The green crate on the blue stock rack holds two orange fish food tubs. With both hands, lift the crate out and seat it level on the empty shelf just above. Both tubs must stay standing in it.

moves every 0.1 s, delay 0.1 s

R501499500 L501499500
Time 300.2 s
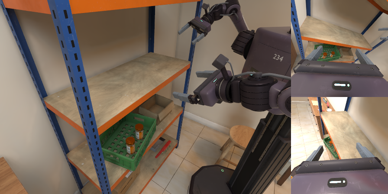C533 R555554484422556471451474583110e663566510 L533564368448533579573468561110e618577270

R501501500 L501501500
R502505500e500506500 L501506499e500506500
R502511499e499512501 L502511499e500513500
R501516499e499517501 L502516500e499518500
R501520500e500520500 L501521500e500520500
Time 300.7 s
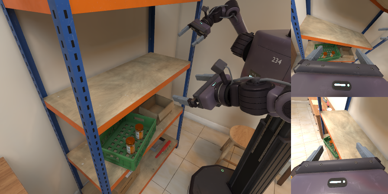C533 R555558484422556471451474583110e664569510 L533568368448533579573468561110e618580270

R501525500e502523498 L501525499e502522500
R501524500e502523498 L501524499e502522500
R502520499e500521500 L502520500e500521500
R502520499e500521500 L502520500e500521500
R501521500e500521500 L501521500e500521500
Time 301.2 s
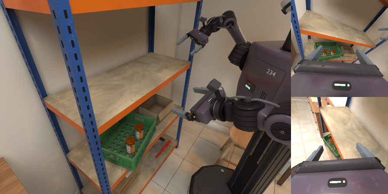C533 R555571484422556471451474583110e664581509 L533581368448533579573468561110e619592270

R501519500e499519501 L501519499e499520500
R501520499e500520500 L501520499e500521500
R501519499e499520500 L501519500e499520500
R502519500e499520500 L501518500e499520500
R502519500e500519500 L501518500e500520500
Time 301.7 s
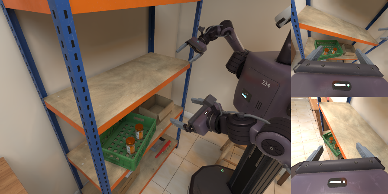C533 R555583484422556471451474583110e664592509 L533593368448533579573468561110e619603270

R501518500e500518500 L502519500e500520500
R501517500e499518501 L502518499e499520500
R501520499e499520501 L501520499e500521500
R501520499e499520500 L501519500e499520500
R501518500e499519501 L501518500e499519500
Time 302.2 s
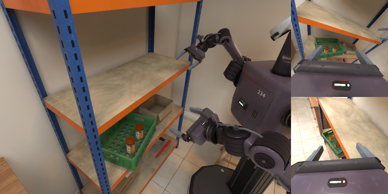C533 R555594484423556471451475583110e664603509 L533604368448533579573468561110e619614270

R502515500e498518502 L501516500e498519500
R502511500e496514503 L501511499e496517501
R501505500
L501501500
hold
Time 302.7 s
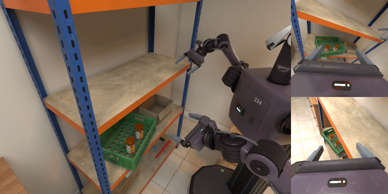C533 R555600484423556471451475583110e663612510 L533610368448533579573468561110e618623270

hold
hold
R498498496500499498460 L500503499500500500460
R495497492499498495460 L499507498499500500460
R489496485499496491460e480469516 L497514497498499499460
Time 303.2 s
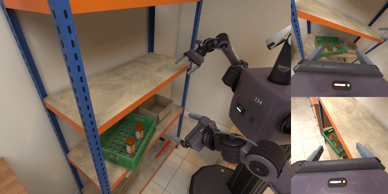C533 R554599483424558470449476583110e662610511 L533611368448533579573468561110e618623270

R484495478499494488460e475453518 L494521497498498498500
R482496472498493486463e466450516 L491526497497498498500
R481499469498493486500e459455513 L489529498497498499460
R483503469498493487500e461463509 L488529499497498499472
R486507471499494489500e467469504 L488527500497498499500
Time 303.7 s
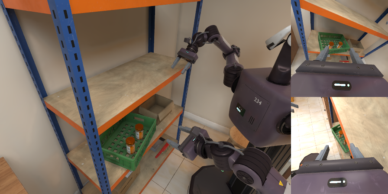C533 R544598469445573461436492576062e646588520 L527625367447539575570469565061e618626271

R489509473500495492500e473475501 L487524501497498500500
R490511475500496493500e471484502 L487524501497498500500
R491513477499496495500 L488522502498498500500
R492515480499497496500 L487521503498498500500
R493518480500498497500 L485522504497498500500
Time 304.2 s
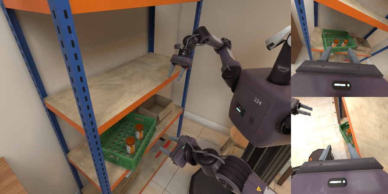C533 R537604455460580455429503570055e629576521 L519638368445543571567472569055e615631275

R492522479501498498500 L483522505497498500500
R491531476500498500500 L479526507497498500500
R491539474 L474531509497497501500
R490544476500501502500 L472532511497497501500
R490546481500503504500 L472531511496497500500
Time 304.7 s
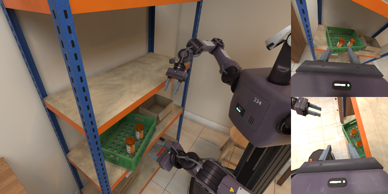C533 R532622442463581455427504568055e617576521 L507654372442547566564476573055e607638282

R491548485499504506500 L473529512496496500500
R491549490499506506500 L474527513496496500500
R489549496499508507500 L475526514496496500500
R487550500499509507500 L475524513496496500500
R485549506499511507500 L476524513496496499500
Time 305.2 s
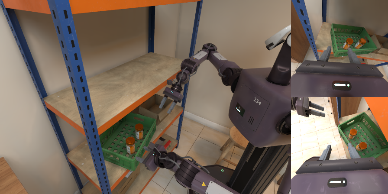C533 R525649436450576459435498576055e608585522 L491670380438552559559482579055e597643294

R484548512499513507500 L477523514495496498500
R482545517499514507500 L480521514495496498500
R480543522499515506500e505537499 L482519513495496498500
R478540528498517505500e507537497 L485518511495496497500
R476536532498518504500 L486516510494496497500
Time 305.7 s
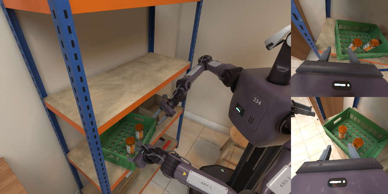C533 R514675445432568472458495590055e607606523 L479683387437560549553487584055e586644307

R475532536499518502500 L489515510494497496500
R473527538499518501500 L491514509495497496500
R472522540498518501500 L493513508495496496500
R471518541498518500500 L495511507494496495500
R471515542499518499500 L497509506494497495500
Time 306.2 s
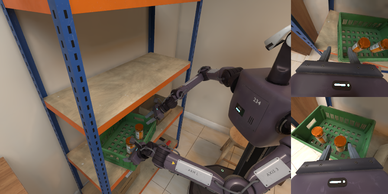C533 R498691466425566495491498600055e610625519 L473691393439570538546492588055e578642319

R471512543499518498500 L499509505495497495500
R471509543498518497500 L500508504495497495500
R471506544498518497500 L501507504495497495500
R474503541499516496500 L502506503495498495500
R477501535499514496500 L503504502495498496500
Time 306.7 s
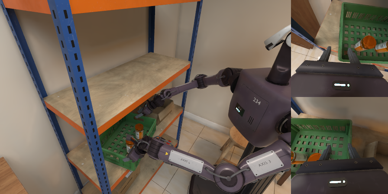C533 R482697491431570518526500597055e603637511 L472696396444579527541497591055e573638330

R483500525499510497500 L504503501497498497500
R491499515500506499500 L503501500498499498500
R497498507500503500500
R500498502500501500500
hold
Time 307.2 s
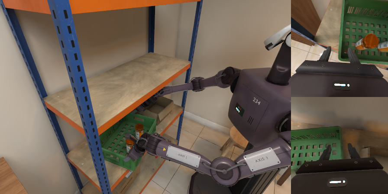C533 R475698501437573526538501592055e595641506 L473698397447582522539500592055e572636335

hold
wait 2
R502498499 L502499499
R502497499e499504496 L503498499
hold
hold
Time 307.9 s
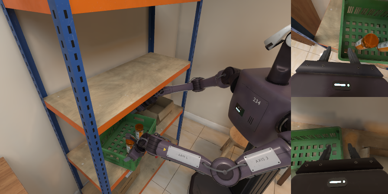C533 R475697501436573526538500592055e596641505 L473698397447582522539500592055e572636334

hold
R501503501500500499500 L499503501
R499508502499500497500 L497507502501500501500
R497515504498501495500 L495512504501500503500
R495520505498501494500 L493518506501500503500
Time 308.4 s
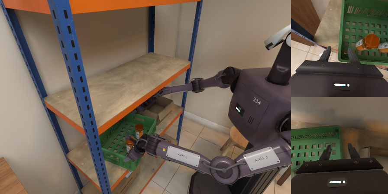C533 R474700502439575525539500592055e594642504 L472700397447581522539500592055e572636336

R495523504497500494500 L492520506502501503500
R495521504497500494500 L492518505502501504500
R496516502498500495500 L494513503501500503500
R498510500499500497500 L497508501
R500504500 L500503499500500501500
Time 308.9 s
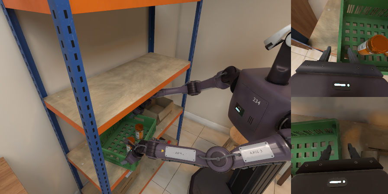C533 R471712504448582522539500592055e586644497 L467710400443578525539500592055e572635345

R501500500500500499500
hold
R501498499500500500460 L503498499500500500460
R501498499500500501460 L503498499500500500460
R501498499500500501460 L502498499500500500460
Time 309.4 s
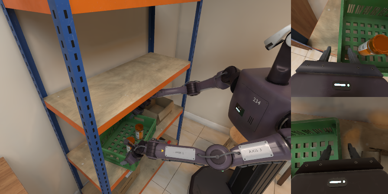C533 R471713504449583522539500592055e584644496 L467711400442578525540500592055e571634347

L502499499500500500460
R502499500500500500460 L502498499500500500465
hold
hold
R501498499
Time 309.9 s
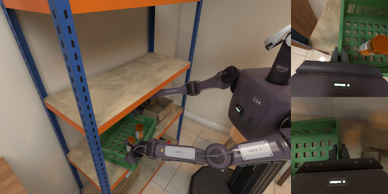C533 R471713504448583522539500592015e585644496 L466711400442578525539500592010e571634348

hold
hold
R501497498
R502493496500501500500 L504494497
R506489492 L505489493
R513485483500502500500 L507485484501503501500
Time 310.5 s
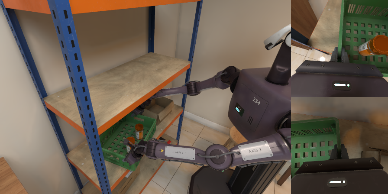C533 R471713504448583522539500592010e585644497 L466711400442578524539500592010e571635346

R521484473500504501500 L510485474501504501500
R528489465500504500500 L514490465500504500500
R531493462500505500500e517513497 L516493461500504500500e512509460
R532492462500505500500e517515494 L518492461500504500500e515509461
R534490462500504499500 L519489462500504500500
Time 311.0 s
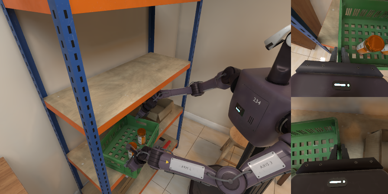C533 R482706489450583525545501589012e594647498 L472705386444578529545500589013e576639324

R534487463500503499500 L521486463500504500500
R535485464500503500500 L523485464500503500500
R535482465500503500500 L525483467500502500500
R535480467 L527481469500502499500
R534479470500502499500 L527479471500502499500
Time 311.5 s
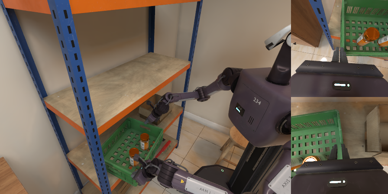C533 R501699469451583528551501586009e604656493 L484697366445577532551500586000e586641302

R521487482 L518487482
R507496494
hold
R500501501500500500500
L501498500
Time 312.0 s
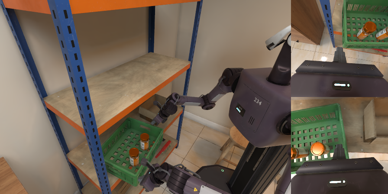C533 R510693460452583529552500585000e609664483 L491692358446578533552500585000e592639294

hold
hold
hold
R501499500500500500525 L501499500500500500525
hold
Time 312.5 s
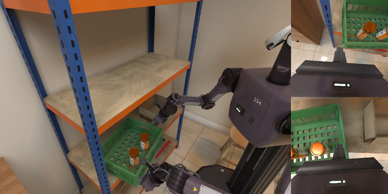C533 R510694460452583529552500585000e609663484 L491692358447578533552500585000e592639294

R501499500
hold
hold
hold
R499499501500500501530 L500500501500500500530
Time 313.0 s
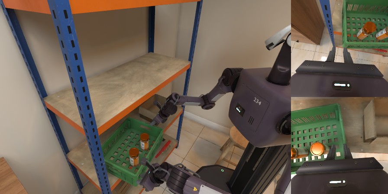C533 R510693460452583529552500585025e609664483 L491692358447578533552500585025e592639294

R495500505501499501500 L497501505499499499500
R487502511501499502500 L492503511498499498500
R477504519502498504500 L486506518498498496500
R469505526503497505500 L481509524497497494500
R465506531503496506500 L477509528496496493500
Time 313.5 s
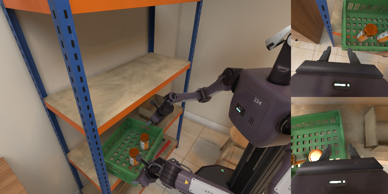C533 R502695467448580530550500586055e604656493 L486694364450581529550499587055e586638300

R466507530503496506500 L479510527496497494500
R474507524502497503500 L484510521497498496500
R482510514500498500500 L488513512498498497500
R489518506497499495500 L491518506
R493525503495499491500 L492523505
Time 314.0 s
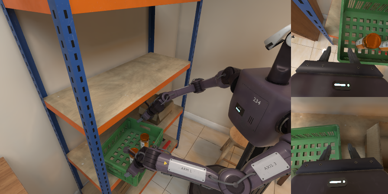C533 R487701480443577530546500589055e596643504 L476701376457587522546500589055e572633321

R494527503495500490500e486513479 L492526504
R495525502495500491500e485511480 L493523504
R496518501496500493500 L495517503500500501500
R498510501498500496500 L498510501
R500503500499500498500 L500503500
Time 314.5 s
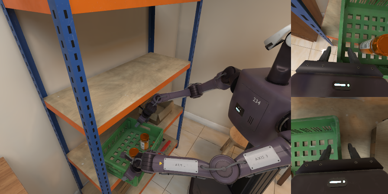C533 R484714481457587522546500589055e589648495 L471714378456587522546500589055e570633334

hold
hold
R502499499500500500460 L502498499501500501460
R501499499500500500460 L502498499501500501460
R501499499500500501460 L503499499500500500460
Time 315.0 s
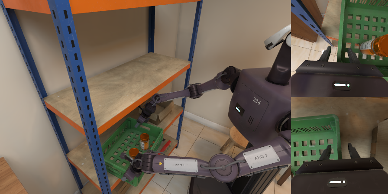C533 R484715481458588521546500589055e588648494 L471715378456587523546500589055e570633335

R501499500500500501460
R501499500500500500465 L502498499500500500460
L502498499500500500472
hold
hold
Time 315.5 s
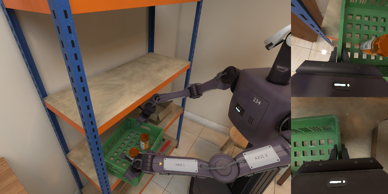C533 R484715481458588522546500589010e588648494 L471715378456587523546500589015e570633335

hold
hold
R501497499 L502497500
R501494499 L502493500
R501489499 L502489500
R501485499 L502485500
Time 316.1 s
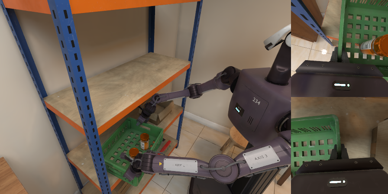C533 R484715481458588522546500589010e588648494 L471714378456587522546500589010e570633334

R502486499 L503487500
L502492500
R501495498
R501496498 L502497499
hold
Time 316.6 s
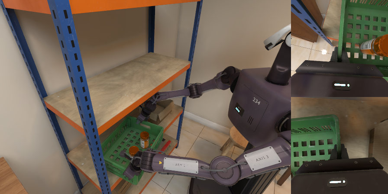C533 R484711482458588522546500589010e588648495 L471711378456587523546500589010e570632332

hold
R506496495500500501500 L504497496
R511496489500501500500 L505497492500502501500
R520496481500503500500 L508497484500503500500
R528497475500504500500 L511497479500505500500
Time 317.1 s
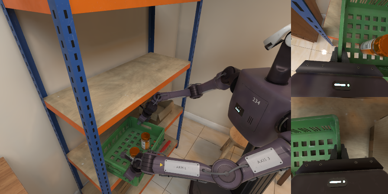C533 R487711479458588523548500588010e589648495 L472711375456587524548500588010e571633330

R534498471500505501500 L515497475500505501500
R536497470500505501500e518516491 L518496474500505501500
R537496470500504500500e519517487 L521495475500505500500
R537495471500504500500e519517486 L523494476500504500500
R538492472500503500500e521518483 L525492477500504500500
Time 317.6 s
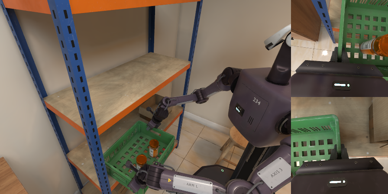C533 R505710463461588527556500583010e599656491 L481710362459587528556500583010e577636313

R538488474500503500500e524521478 L527488478500503500500
R536482475e527522470 L529481479500502500500e521503472
R535476478500501500500e530522461 L530476481e521501473
R532469481e530520454 L528470484500501500500e518495474
R528464485e526516451 L526464487e515491477
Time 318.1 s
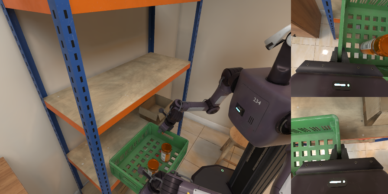C533 R525701450462588528559500580010e615667476 L496701350460587529559500580010e589637295

R523461488e521511451 L523461490e512489480
R520459491e514506454 L521459491
R517460493e508502458 L518459493
R515462494e503500465 L515462494
R510471496 L510471496500500501500
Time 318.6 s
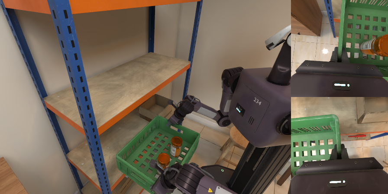C533 R536681445462588528559500581010e626672450 L507680345460587529559500581010e596631284

R506482498 L506481498e500490494
R503491499e498500498 L503490500
Re498500502
hold
hold
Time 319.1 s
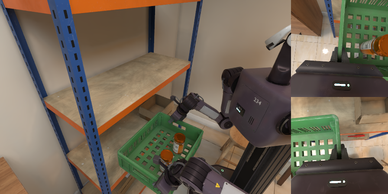C533 R538674444462588528559500581010e627672445 L509674344460587529559500581010e596626281

L501497500
hold
R501497500 L501496501
R501494501e498497498 L501494501e499496501
R502490501e498492499 L501490501e499492501
R502487500e498488499 L502486500e499488501
R502484500e498485499 L502483500e499485501
